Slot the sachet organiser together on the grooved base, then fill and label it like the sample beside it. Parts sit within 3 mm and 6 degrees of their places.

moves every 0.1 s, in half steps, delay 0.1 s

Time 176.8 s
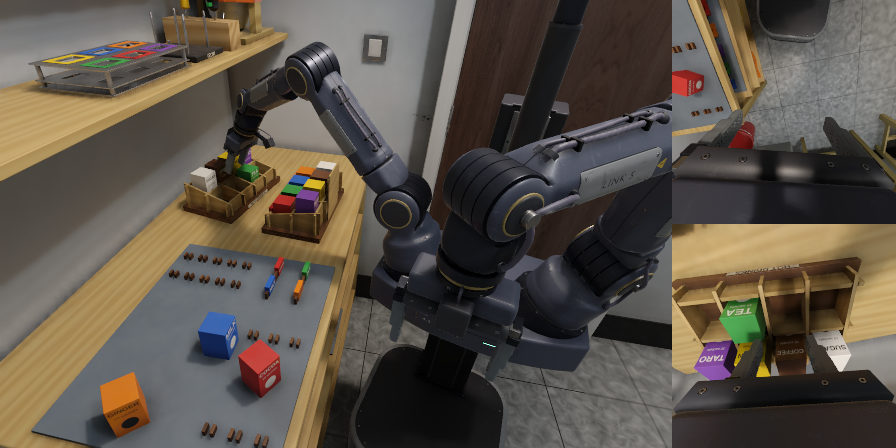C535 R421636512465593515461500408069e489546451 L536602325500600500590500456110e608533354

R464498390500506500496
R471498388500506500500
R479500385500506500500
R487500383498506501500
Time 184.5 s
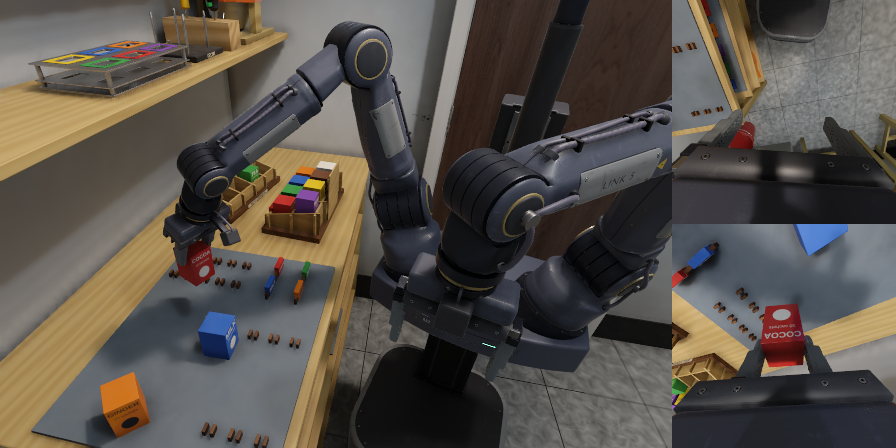C535 R428626403469593521444500417049e508532419 L536602325500600500590500456110e608533354

R461494608500494500500
R466494611
R473494613501496502500
R477496614501494502500
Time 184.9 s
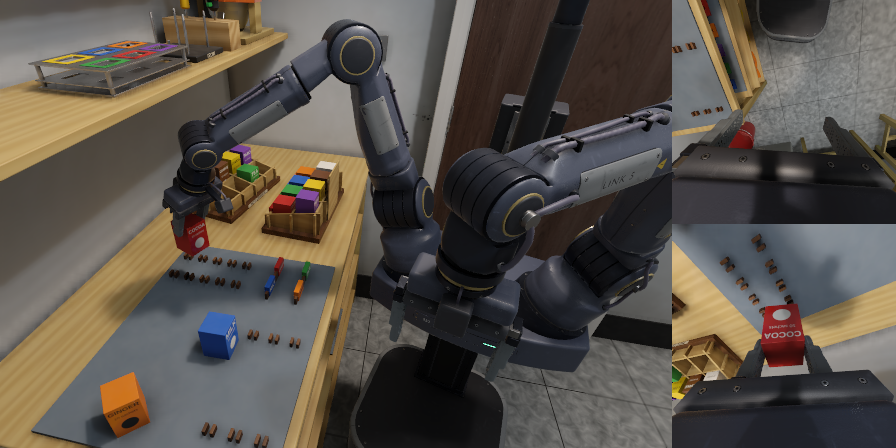C535 R420625426468593520447500415049e506532426 L536602325500600500590500456110e608533354

R485496618500494500500
R490496615500494500500
R495494619
R499494618501494502500
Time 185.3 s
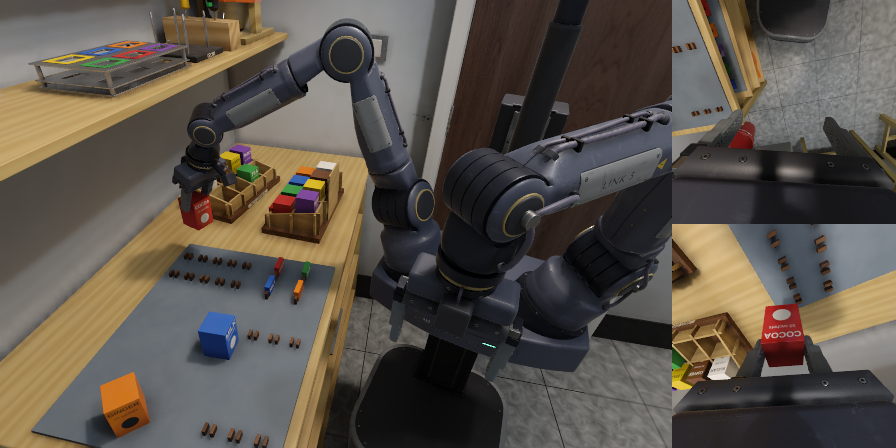C535 R417625454467593518450500413049e505533432 L536602325500600500590500456110e608533354

R505494617
R509496616502494499500
R513496617502494499500
R517496616500494500500
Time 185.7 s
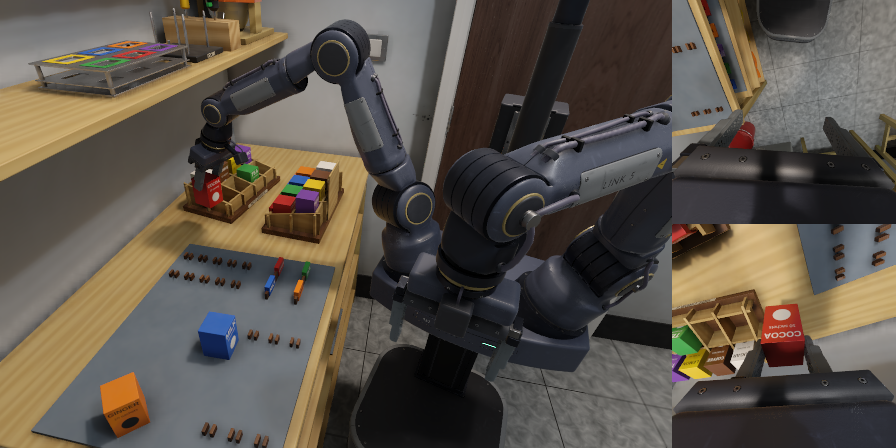C535 R418625475467593517454500411049e501535436 L536602325500600500590500456110e608533354

R521494615500494500500
R524496616500494500500
R527496615502494501500
R530496616502494501500
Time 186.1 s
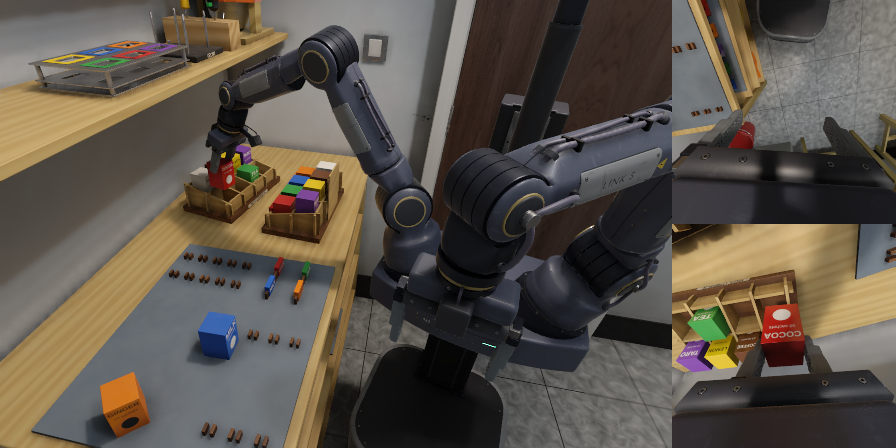C535 R422624499466593516457500410049e495539441 L536602325500600500590500456110e608533354

R533494613
R536496615500496500500
R537496612500494500500
R537496612500494500500
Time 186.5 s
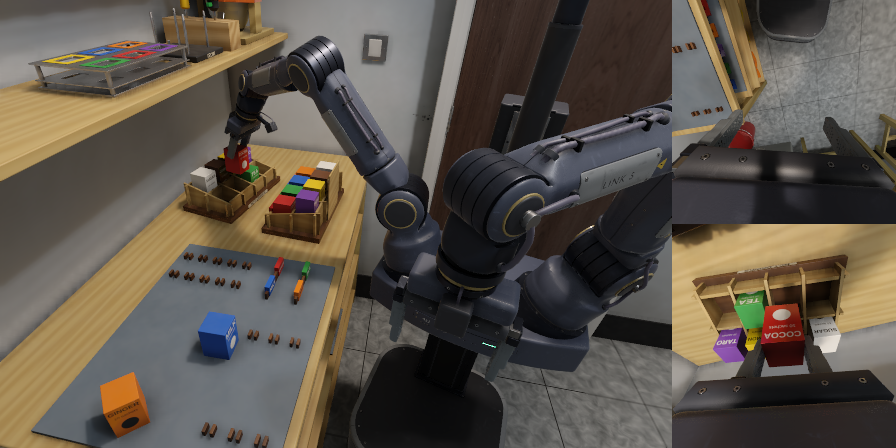C535 R428624523465593515461500408049e489546451 L536602325500600500590500456110e608534354

R538496608501496502500
R537498598501496502500
R531510576
R523526552502498499500
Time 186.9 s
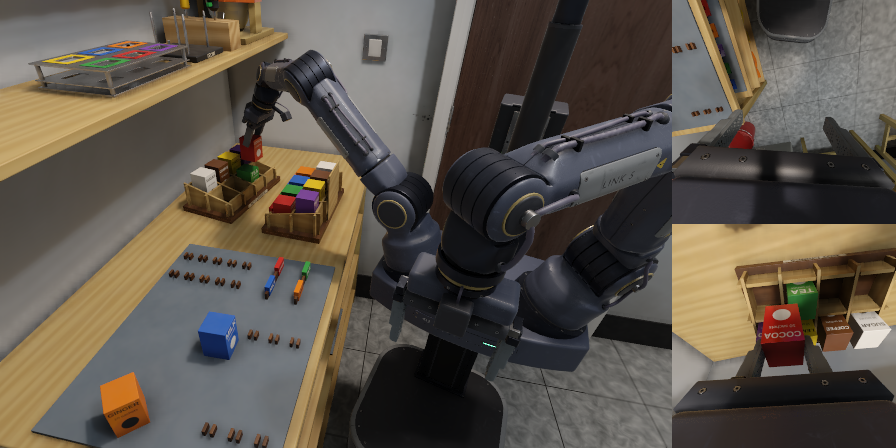C535 R435624543464593513464500407049e486554464 L536602325500600500590500456110e608534354

R512536528
R505534509
R502520501500500500500
hold
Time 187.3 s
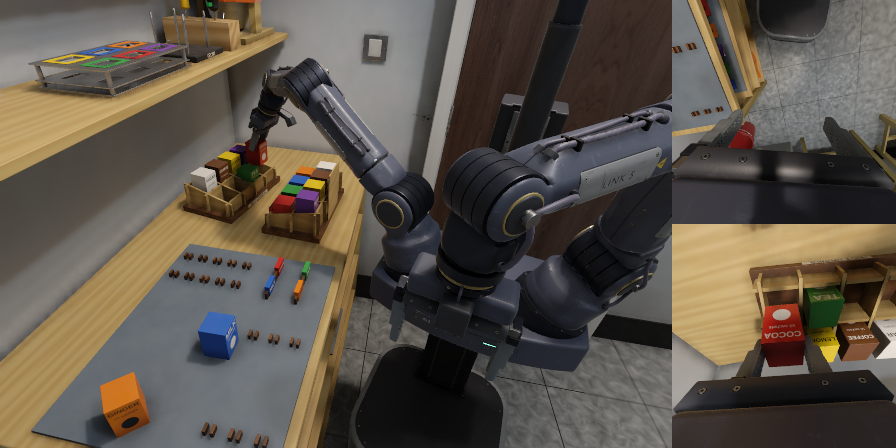C535 R436631546465593514464500407049e485558467 L536602325500600500590500456110e608533354

R502498499
hold
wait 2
R506516498
R508534498
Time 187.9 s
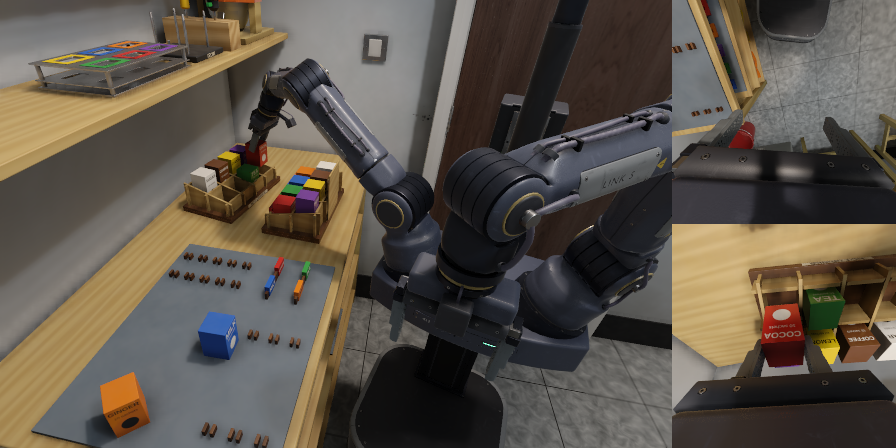C535 R437632546465593514464500407049e485558467 L536602325500600500590500456110e608533354

R506550498
R502552499
R502546499
R504536499
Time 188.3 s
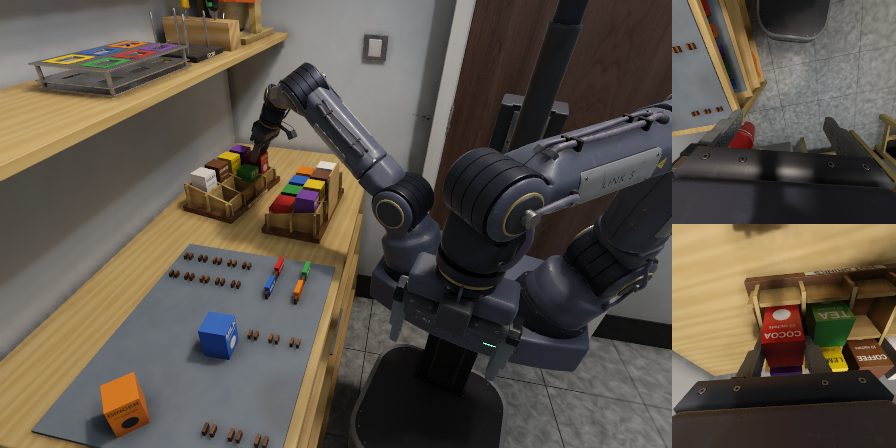C535 R437643546465593514464500407049e483561469 L536602325500600500590500456110e608534354

R504526501
R502518501
R502510499
hold
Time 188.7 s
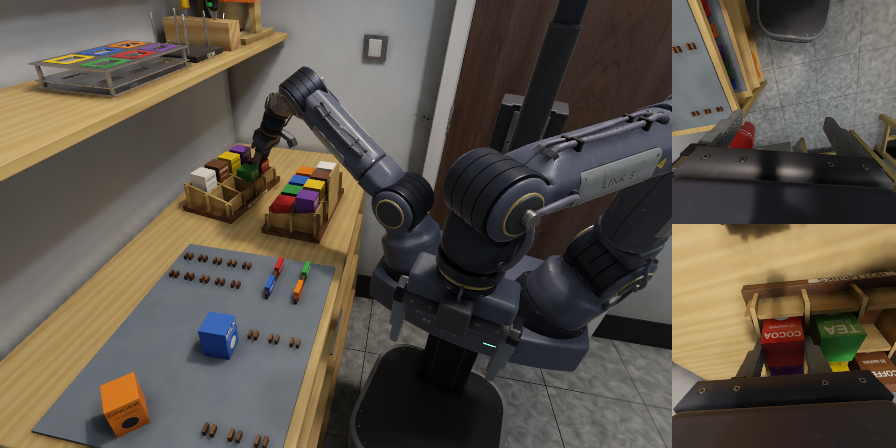C535 R437647546465593514464500407049e483563470 L536602325500600500590500456110e608533354

hold
hold
R502498499498500501510
R502498499498500501507
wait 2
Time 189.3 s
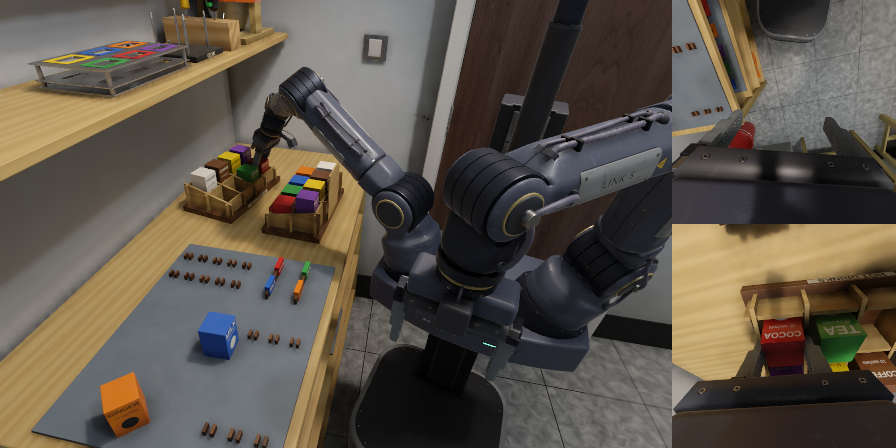C535 R437647546465593513464500407055e483563470 L536602325500600500590500456110e608533354

hold
hold
R502494501
R502472501
R501450498
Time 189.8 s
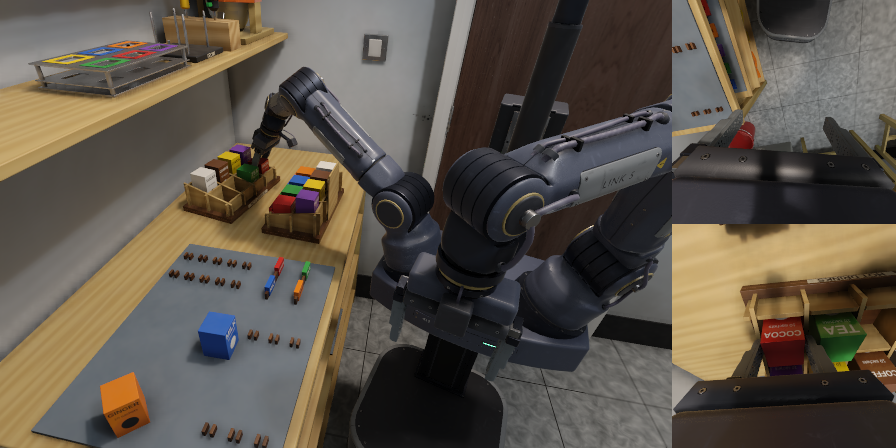C535 R437645546465593513464500407056e483562470 L536602325500600500590500456110e608534354

R500442485501494502500
R497450466500488500507
R495470435500478500500
R489488408500470500500
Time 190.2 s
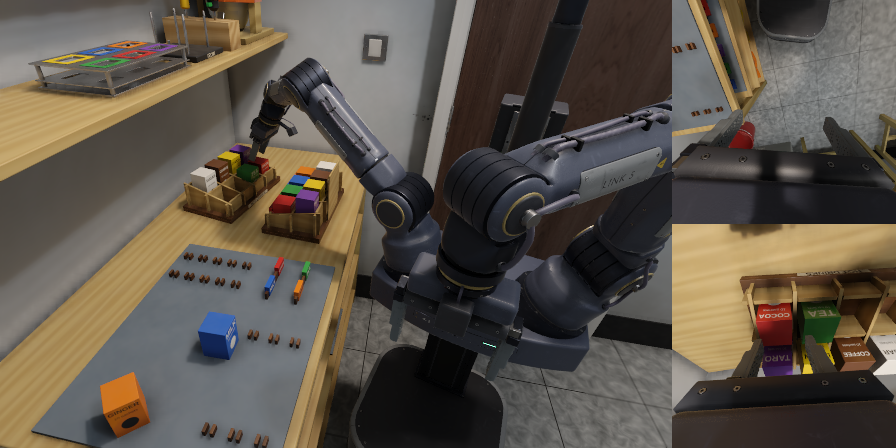C535 R436636539463593510472500404056e486555465 L536602325500600500590500456110e608533354

R486498388500464500500
R483498378500460500500
R484500380500460500500
R482500381500458500500
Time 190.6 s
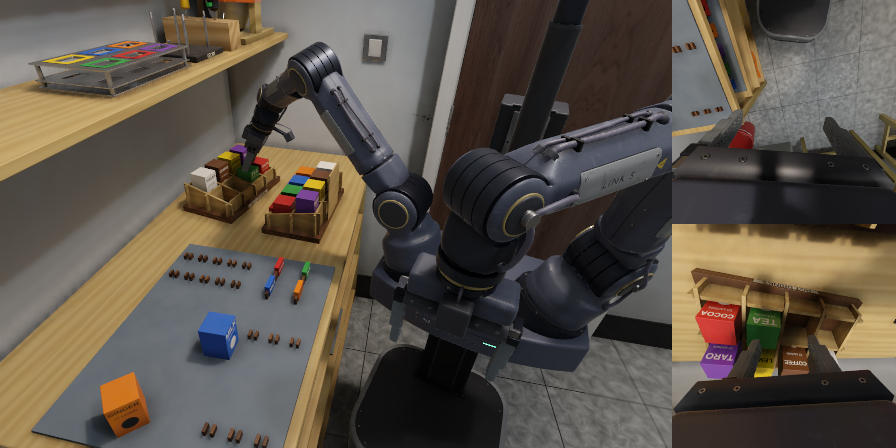C535 R432636512462592499502500400063e491546455 L536602325500600500590500456110e608533354

R482500381500458500500
R481500379498458501500
R481500379498460499500
R482500381499460498500
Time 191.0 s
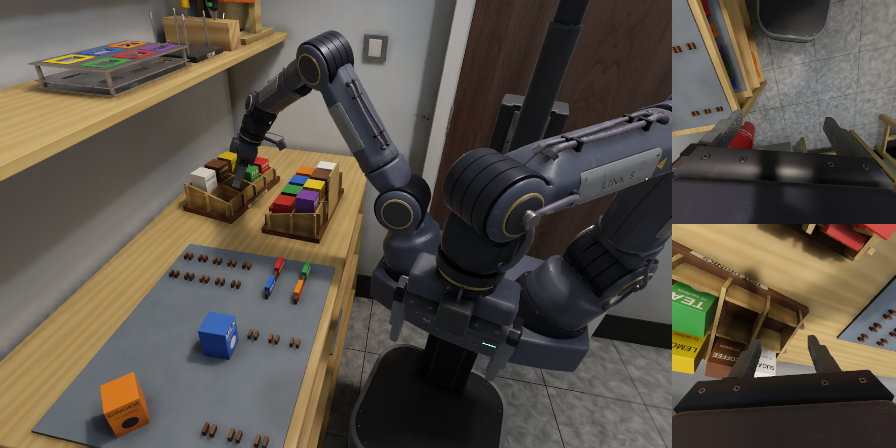C535 R428636487464593488532500405063e496540448 L536602325500600500590500456110e608534354

R482498383500460500500
R482498381500460500500
R482500383500460500500
R483500384498460501500
